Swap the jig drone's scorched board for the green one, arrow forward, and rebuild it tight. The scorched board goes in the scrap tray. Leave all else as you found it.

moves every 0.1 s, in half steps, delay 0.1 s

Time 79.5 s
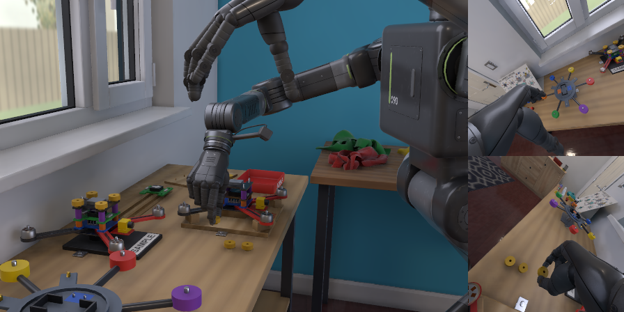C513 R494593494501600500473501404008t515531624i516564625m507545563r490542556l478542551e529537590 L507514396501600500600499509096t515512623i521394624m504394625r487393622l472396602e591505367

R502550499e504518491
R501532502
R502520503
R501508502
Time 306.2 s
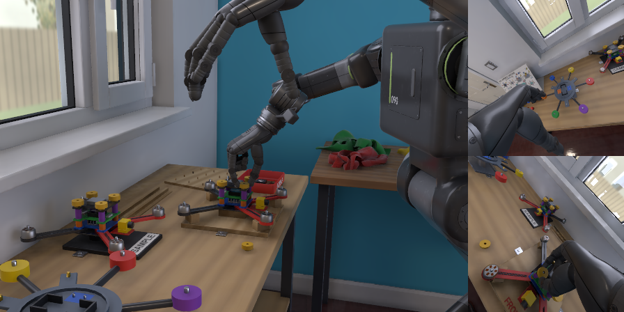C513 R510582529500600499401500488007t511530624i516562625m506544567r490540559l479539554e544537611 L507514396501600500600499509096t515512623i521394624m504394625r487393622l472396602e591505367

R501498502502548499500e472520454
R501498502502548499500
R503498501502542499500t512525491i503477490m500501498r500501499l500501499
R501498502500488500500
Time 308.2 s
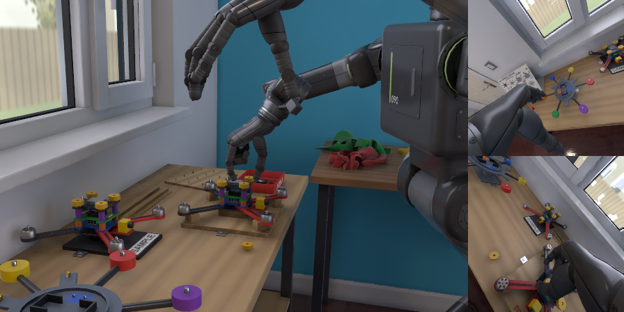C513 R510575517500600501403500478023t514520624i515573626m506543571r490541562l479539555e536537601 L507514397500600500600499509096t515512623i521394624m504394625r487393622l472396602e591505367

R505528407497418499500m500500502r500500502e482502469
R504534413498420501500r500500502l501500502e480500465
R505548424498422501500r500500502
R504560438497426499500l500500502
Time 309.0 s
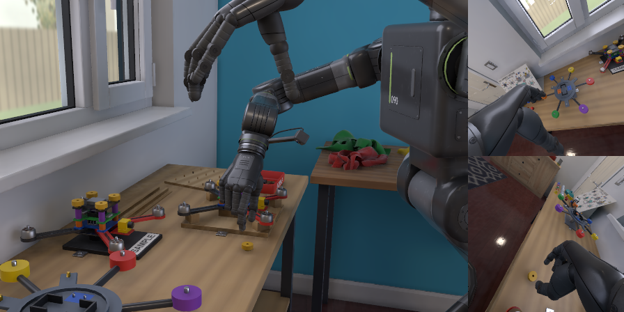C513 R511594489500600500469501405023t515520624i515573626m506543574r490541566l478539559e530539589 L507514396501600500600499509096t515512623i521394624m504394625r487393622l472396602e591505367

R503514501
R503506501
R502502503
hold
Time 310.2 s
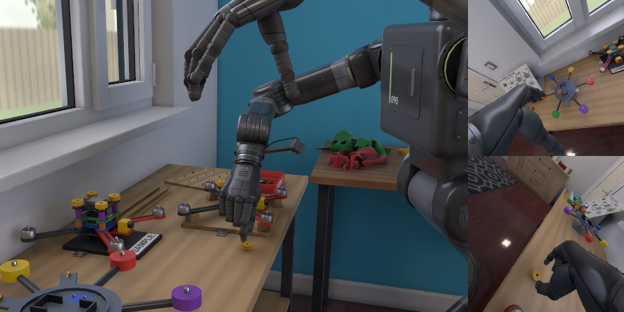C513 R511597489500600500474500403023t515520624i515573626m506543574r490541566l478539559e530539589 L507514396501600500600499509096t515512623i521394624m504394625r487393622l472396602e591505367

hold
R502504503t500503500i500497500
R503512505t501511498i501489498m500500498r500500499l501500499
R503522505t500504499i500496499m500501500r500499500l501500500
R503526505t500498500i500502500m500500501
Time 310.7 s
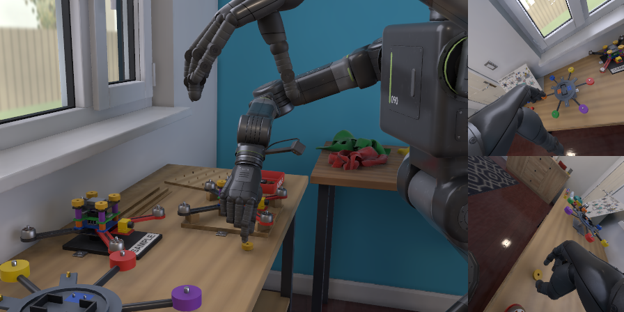C513 R512598489500600500474500403013t516526623i516566625m506543573r490541565l479539559e531541589 L507514396501600500600499509096t515512623i521394624m504394625r487393622l472396602e591505367

R504524502r500500501l500500501
R503518501
R501510502
R501502502
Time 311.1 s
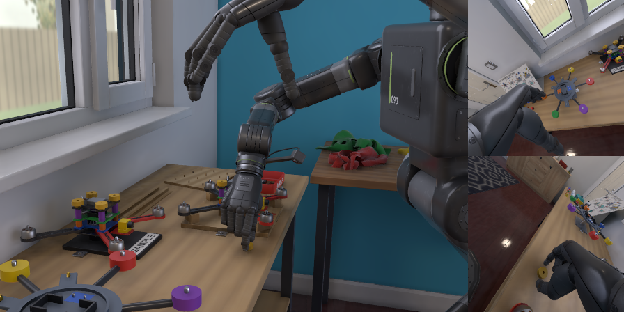C513 R512603489500600500474500403019t515523624i516571625m506543575r490540566l479539560e531542589 L507514397501600500600499509096t515512623i521394624m504394625r487393622l472396602e591505367

hold
hold
Rt500504500i500496500
hold
Rt500504500
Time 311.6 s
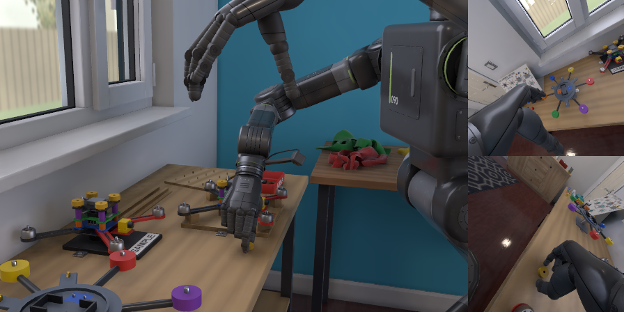C513 R512603490500600500474500403015t515525624i516568625m506543575r490540566l479539560e532543589 L507514396501600500600499509096t515512623i521394624m504394625r487393622l472396602e591505367

Rt500503500i500496500
Rt500503500
Rt500503500i500496500
Rt500503500i500496500
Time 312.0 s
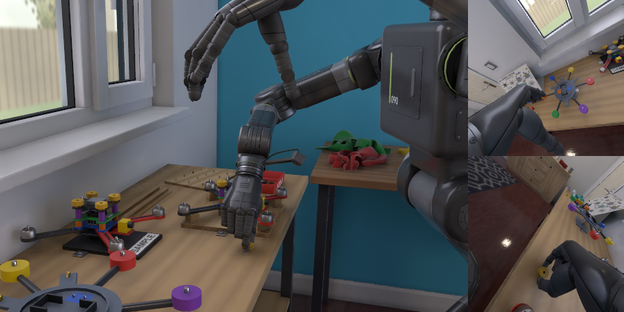C513 R512603489500600500474500403010t516528624i516564625m506543575r490540566l479539560e532543589 L507514396501600500600499509096t515512623i521394624m504394625r487393622l472396602e591505367

Rt500501500i500498500
Rt500507498i501493498m500500498r500500498l500500498
Rt501513497i502488496m500500497r500500497
R501490502t501515496i502486495m500500497r500500497l501500497
R501474502t501516495i502485495m500500497r500500497
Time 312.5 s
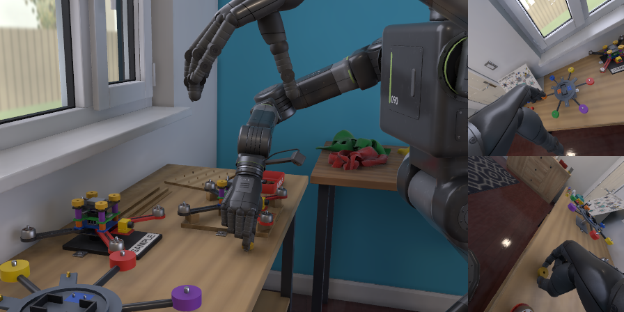C513 R512603489500600500474500403008t516529624i516562625m507543572r490540564l479539558e532543589 L507514396501600500600499509096t515512623i521394624m504394625r487393622l472396602e591505367

R500448504500502500500m500500497r500500497l501501497
R499422507500506500500m500500497r500500497e487460510
R495408524500512500500t501515496m500500497r500500497l500500498e491450526
R491410549500516500500m500500497r500501497l500500498
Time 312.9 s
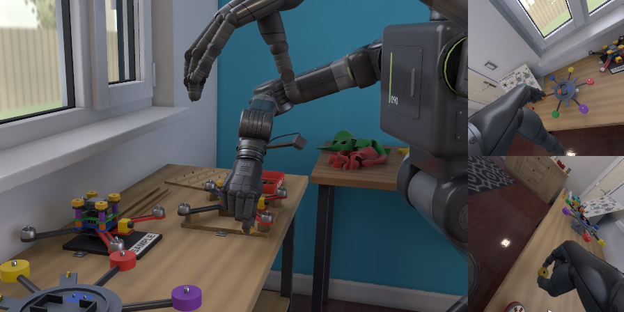C513 R512590491500600500471500404008t515530624i516563625m507543568r490540560l479540555e530536592 L507514396501600500600499509096t515512623i521394624m504394625r487393622l472396602e591505367

R484422578500520500500
R479440601500522500500m500500497r500501498l500501498
R476456617500524500500
R476466624502524499500
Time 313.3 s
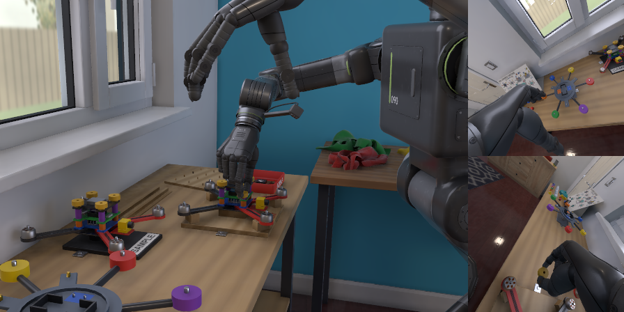C513 R508578506500600500459500409008t515530624i516562625m507544565r490541558l479540552e534529603 L507514397501600500600499509096t515512623i521394624m504394625r487393622l472396602e591505367

R475476622501522497500m500501498r500501499l500501499
R475486615499520498500e569468573
R478496607500520500500
R482498595500518500500m500501500r499501499
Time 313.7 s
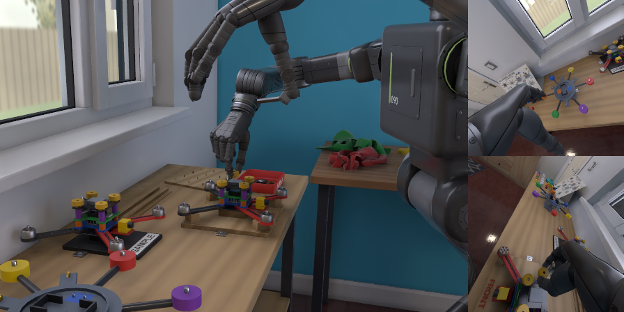C513 R503574532500600500444500417009t515530624i516562625m507544563r490542557l478541551e551522623 L507514397501600500600499509096t515512623i521394624m504394625r487393622l472396602e591505367

R486502577500514500500
R488506560502510499500
R492510539502508499500
R495512519
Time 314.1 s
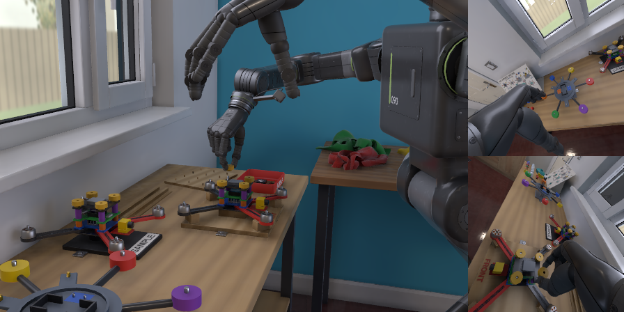C513 R500575544501600500438500422009t515530624i516562625m507545563r490543556l478542551e558520628 L507514397500600500600499509096t515512623i521394624m504394625r487393622l472396602e591505367

R498510508
R499506503
hold
R502502499
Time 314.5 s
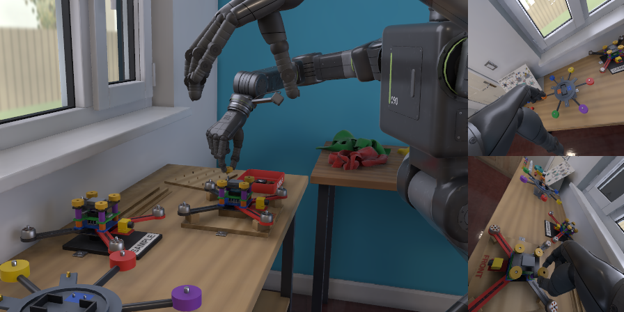C513 R500577546501600500437500423009t515530624i516562625m507545563r490543556l478542551e559521628 L507514397501600500600499509096t515512623i521394624m504394625r487393622l472396602e591505367

R502500499
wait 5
R500500500
R500504500
R500508500
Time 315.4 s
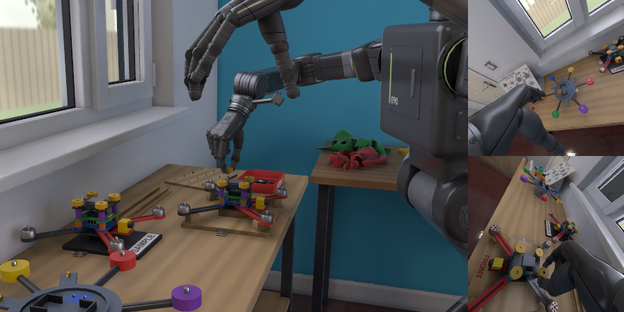C513 R500577546501600500437500423009t515530624i516562625m507545563r490543556l478542551e559521628 L507514397501600500600499509096t515512623i521394624m504394625r487393622l472396602e591505367

R500510500
R500508500
R501508502
R501508502
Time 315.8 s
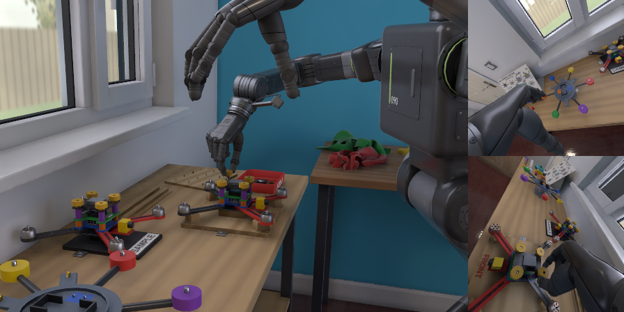C513 R500579545501600500437500423009t515530624i516562625m507545563r490543556l478542551e559521628 L507514397501600500600499509096t515512623i521394624m504394625r487393622l472396602e591505367

R501512502
R500510500501506502500
R500506500501534502500e507520501
R501498502500500500500e500500500
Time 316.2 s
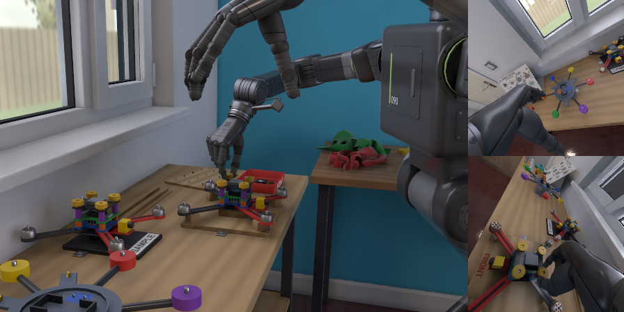C513 R500581545500600501434501425009t515530624i516562625m507545563r490543556l478542551e559523628 L507514397500600500600499509096t515512623i521394624m504394625r487393622l472396602e591505367

Rt502516495
hold
hold
hold
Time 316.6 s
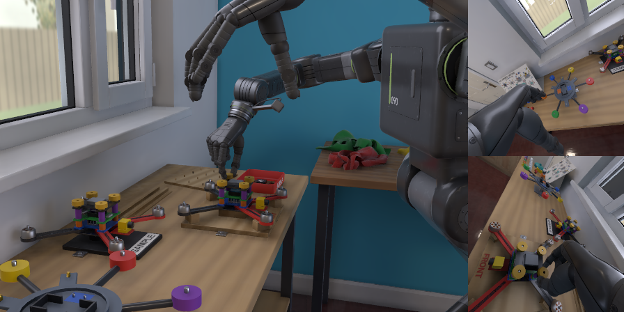C513 R500581545501600500436501423009t516530624i516563625m507545563r490543556l478542551e559522628 L507514397501600500600499509096t515512623i521394624m504394625r487393622l472396602e591505367

R500500500
hold
R500500500500524500500e503514498
R500500500500556500500e506538494
R500500500500574500500e502554487
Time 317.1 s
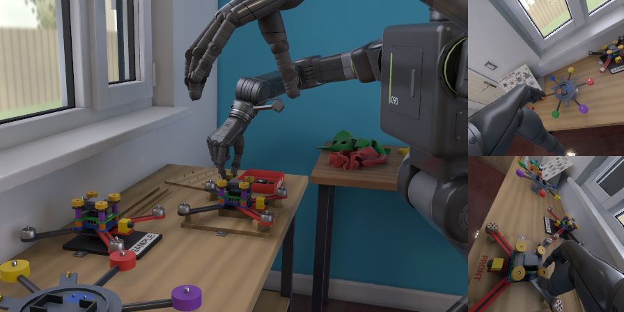C513 R500581545501600500424501435009t516530624i516563625m507545563r490543556l478542551e559525628 L507514397500600500600500509096t515512623i521394624m504394625r487393622l472396602e591505367

R500500500500554500500
R501498502500526500500
hold
hold
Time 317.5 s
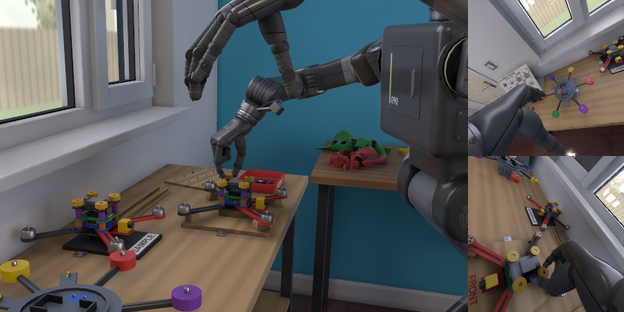C513 R500581545501600500411501455009t515530624i516563625m507545563r490543556l478542551e559530626 L507514397501600500600499509096t515512623i521394624m504394625r487393622l472396602e591505367

hold
R500500500t501508498i501493498
R500500500500498500500t500499500i500499500
R501500502500476500500i500501500
R504500502500454500500t500499500i500502500
R522500502498450501500t500498500i500502500
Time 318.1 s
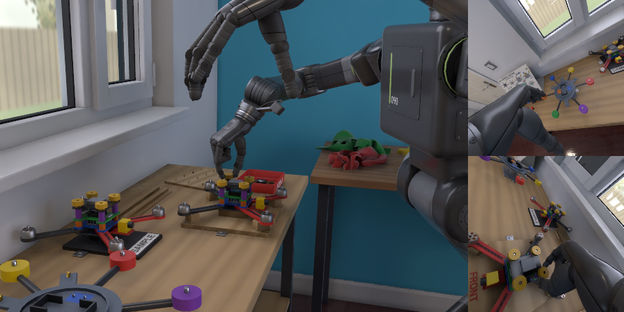C513 R500581545501600501418501442012t515528624i515565625m507545563r490543556l478542551e560529627 L507514397501600500600499509096t515512623i521394624m504394625r487393622l472396602e591505367

R535500505498462501500
R511500531500480500500
R466500554500492500500
R437500531i500493498
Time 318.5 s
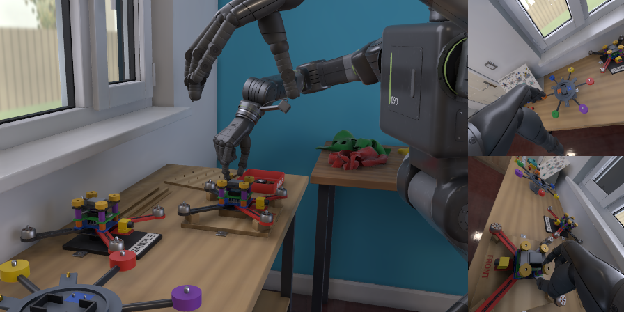C513 R503581547500600500430500428018t515527624i516575627m507545563r490543556l478542551e563526629 L507514396500600500600499509096t515512623i521394624m504394625r487393622l472396602e591505367

R444502486i500489498
R489498440i500498499m500499504r500498502l500499502
R535498432t500499500i500502500m500498507r501497504l500499503
R565498472m500498507r500499506
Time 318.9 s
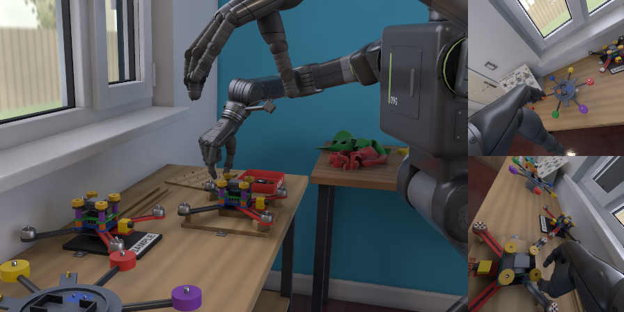C513 R497581544500600501430500429019t506521624i516566625m507544567r490541558l478541553e557529625 L507514397501600500600499509096t515512623i521394624m504394625r487393622l472396602e591505367

R566498515t511505501r500500505
R517496559t509508500l500500502
R465498568t502502500m500500502r500500502
R434500533t499500500i499497500m500501502r500500502
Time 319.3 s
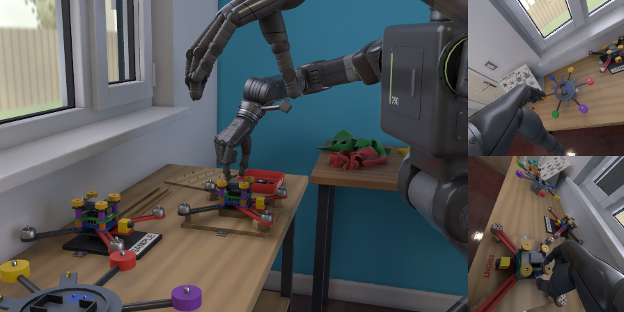C513 R502581549500600499431499428019t517526625i516577626m507543571r490541563l478540555e564526630 L508514396500600501600500509096t515512623i521394624m504394625r487393622l472396602e591505367

R438502487i499490500l501500502
R487500441i500497500
R536498434m499500501r500500501
R568498473l500500501
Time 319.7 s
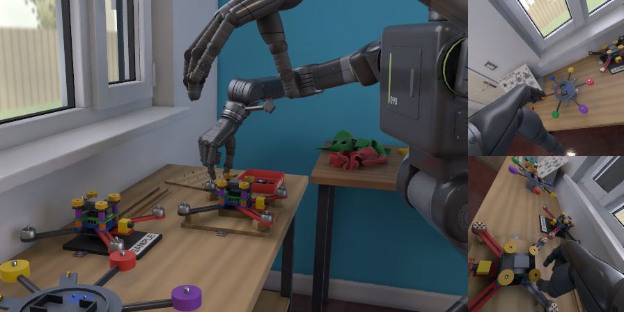C513 R497581544500600501430500429020t506521624i515567625m507544573r490540565l479540557e558530625 L507514397501600500600499509096t515512623i521394624m504394625r487393622l472396602e591505367

R564498516t510506500
R515498558t508508499l500499501
R464498566t502502500m500500501
R434502533t499500500
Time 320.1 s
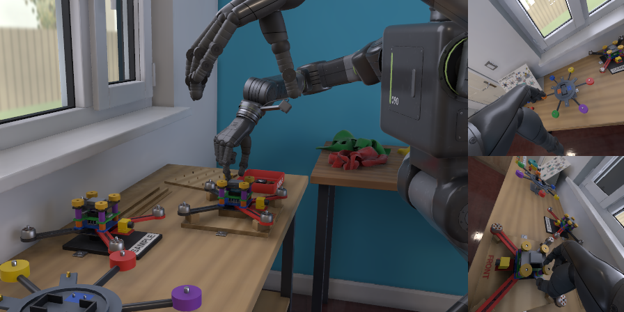C513 R501581549500600500431499428018t517526624i516576626m506543574r490540565l478540558e564527630 L508514396500600501600500509096t515512623i521394624m504394625r487393622l472396602e591505367

R439502486i499490499l501500501
R487500441i499497500e452518468
R538498433
R568496473i500501500
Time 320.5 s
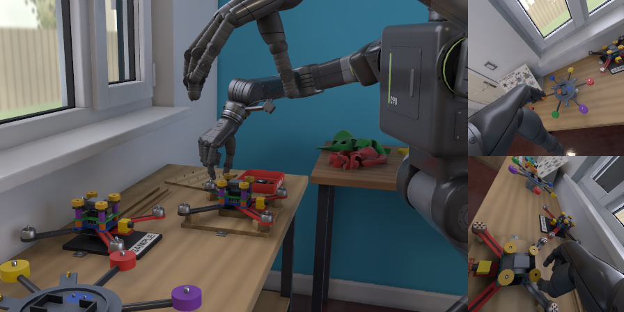C513 R497581544500600501430501429019t505521624i515568626m506543574r490540566l479540559e557529625 L507514397501600500600499509096t515512623i521394624m504394625r487393622l472396602e591505367

R564496516t511505500
R516496560t509508500
R465500568t502502500
R434502533t499500500i499496499
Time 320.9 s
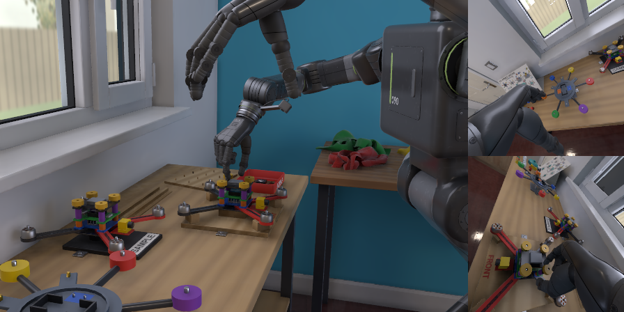C513 R503581547500600499431499428018t516526625i516576627m506543574r490540566l479540559e564527629 L508514396500600500600500509096t515512623i521394624m504394625r487393622l472396602e591505367

R438504484i499489498
R486500439i500496499
R538498433i500499500
R568496473
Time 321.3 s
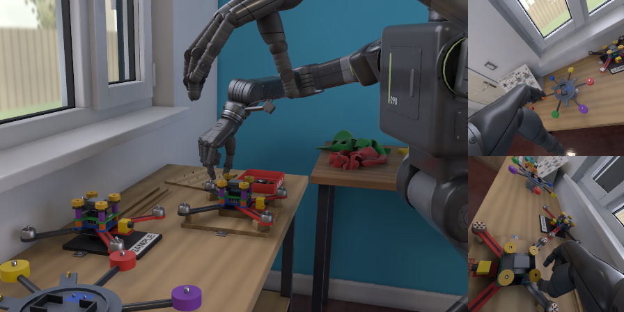C513 R497582544500600501430501429019t505521624i515568625m506543574r490540566l479540559e558530625 L507514397501600500600499509096t515512623i521394624m504394625r487393622l472396602e591505367

R564496516t511505500
R515496558t509508499
R465500568t502502500
R434502533t499500500
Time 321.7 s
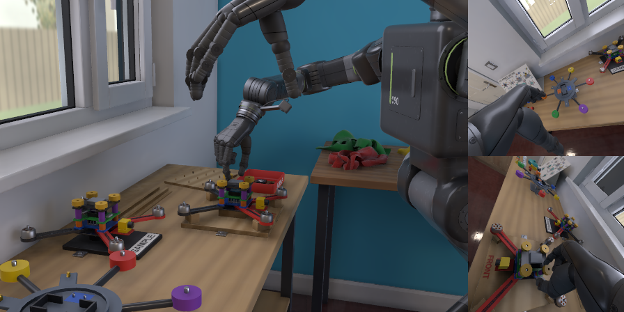C513 R501581549500600500431499428018t517526624i515576626m506543574r490540566l479540559e564526630 L508514396500600501600500509096t515512623i521394624m504394625r487393622l472396602e591505367

R441504485i500490498e454512471
R487500441i500497499
R538498433
R568498473i500501500
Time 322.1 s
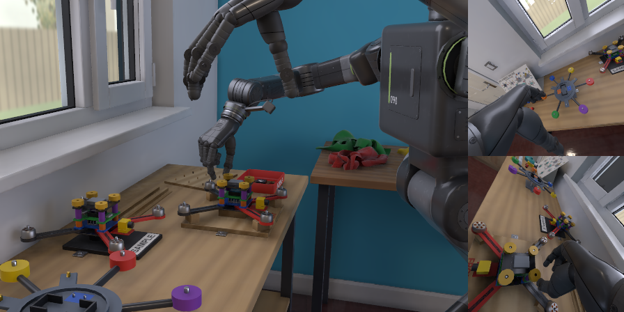C513 R495581545500600500430500429016t510524624i515567625m506543574r490540566l479540559e558528626 L507514397501600500600499509096t515512623i521394624m504394625r487393622l472396602e591505367

R566496515t511505501i500501501
R515496558t509508500
R467498572t502502500r500500501
R456502557t499500500i499496499
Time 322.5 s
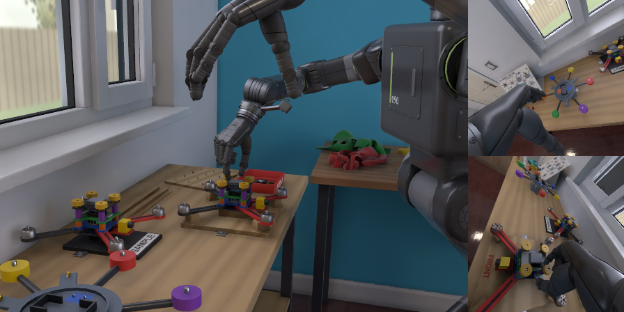C513 R503581547500600499431499428018t517526625i516575627m506543574r490540566l479540559e564526629 L508514396500600500600500509096t515512623i521394624m504394625r487393622l472396602e591505367

Ri499489498
Ri500496499
R501498502i500499500
hold
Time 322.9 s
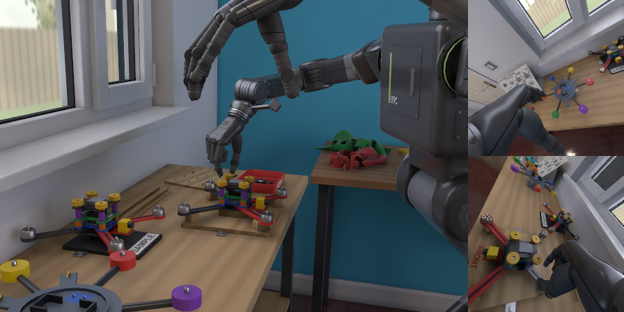C513 R499581554500600500430500429015t515526625i515568625m506543574r490540566l479540559e565525630 L507514397501600500600499509096t515512623i521394624m504394625r487393622l472396602e591505367

R502498499500516500500
R500500500502544499500
R488500491500552500500
R467498475501532502500
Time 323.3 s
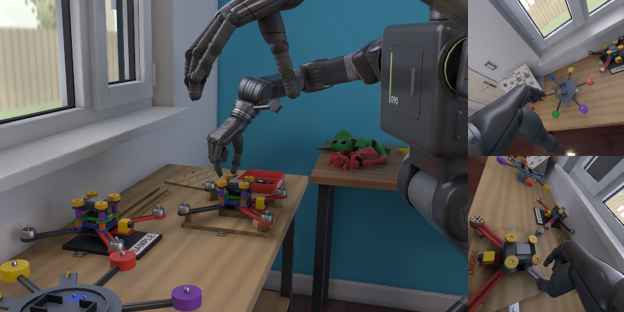C513 R498581553501600500416501446015t515526625i515568625m506543574r490540566l479540559e564527630 L507514397501600500600499509096t515512623i521394624m504394625r487393622l472396602e591505367

R472498451
R504498426
R542498437
R570498477498500501500
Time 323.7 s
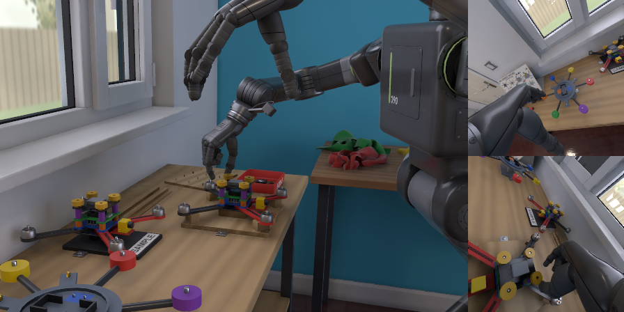C513 R496582544500600502414501450020t504520624i515568625m506543574r490540566l479540559e557531625 L507514397501600500600499509096t515512623i521394624m504394625r487393622l472396602e591505367

R554496527t515509500
R508498571t505505499
R463498565t500501500e524468523
R434502530
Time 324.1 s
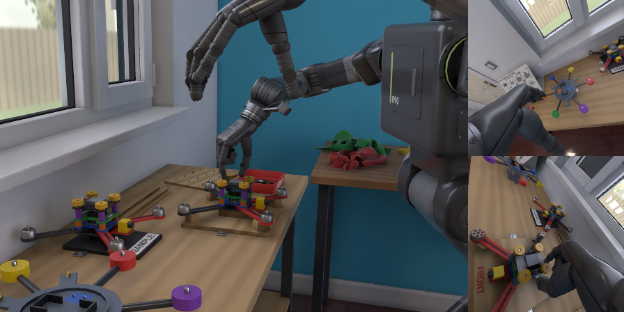C513 R502581549499600500414499449018t517526624i515576626m506543574r490540566l479540559e563529628 L508514396500600501600500509096t515512623i521394624m504394625r487393622l472396602e591505367

R451500470i500494499
R494500428i500499500
R538498437500500500500
R570498477
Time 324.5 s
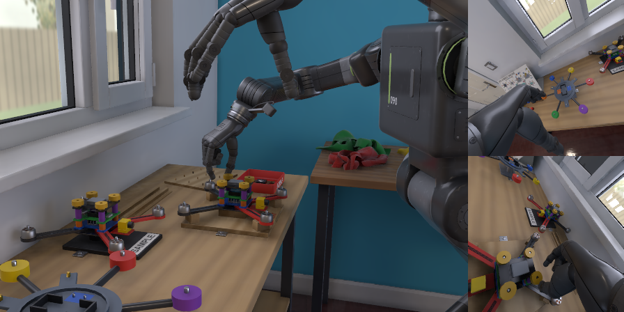C513 R497582543500600501414501450023t503518624i515568625m506543574r490540566l479540559e557531624 L507514397501600500600499509096t515512623i521394624m504394625r487393622l472396602e591505367

R554496527t514509500
R508498571t505505499
R462498563t501501500
R434502530t499500500
